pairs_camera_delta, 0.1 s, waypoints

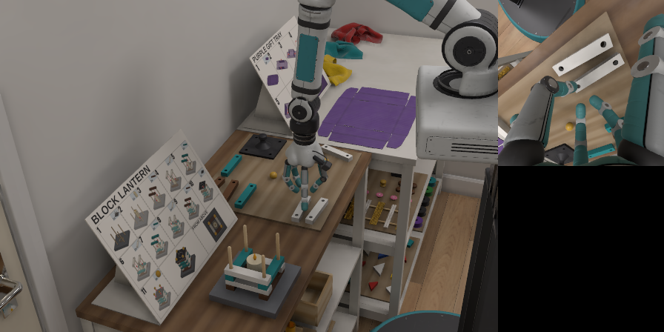R 155 57 1775, 5 84 53, -93 -16 34, 30, tips 0 -23 146, 113 -36 129, 14 19 147, -14 18 146, -109 -35 133. Base. Camera 1074, -5 -84 -54

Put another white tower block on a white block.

position x=+2 y=+21 z=+13 rotation rx=+0.4 ry=+0.0 rz=+0.1 grip=-4 thumb thumb_x=+0 thumb_y=+3 thumb_z=+0 index index_x=+0 index_y=+0 index_z=+0 middle middle_x=-2 middle_y=-3 middle_z=-1 ring ring_x=+2 ring_y=-1 ring_z=+0 little little_x=-4 little_y=-1 little_z=-4 | base forward=+0 left=+0 turn_left=+0.0
